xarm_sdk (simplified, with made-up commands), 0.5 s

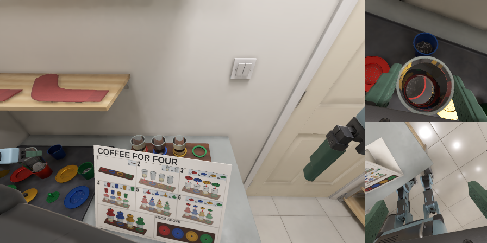R 300 -197 414, 0 0 -100, -14 -99 0, 110. L 325 692 155, 62 26 -74, 37 -93 -1, 66. Base. Head 15 40. Camera 134 22 621, 74 20 -64, 26 -97 0
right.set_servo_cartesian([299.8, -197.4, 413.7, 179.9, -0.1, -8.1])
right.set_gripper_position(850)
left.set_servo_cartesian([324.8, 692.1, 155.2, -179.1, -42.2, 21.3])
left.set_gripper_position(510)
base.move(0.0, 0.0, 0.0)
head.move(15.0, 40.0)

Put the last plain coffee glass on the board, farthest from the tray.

right.set_servo_cartesian([299.6, -197.6, 413.8, 179.9, -0.1, -8.1])
left.set_servo_cartesian([325.9, 589.0, 209.7, -179.6, -42.3, 27.6])
left.set_gripper_position(433)
base.move(-0.2, -0.1, 0.0)
head.move(14.8, 40.0)
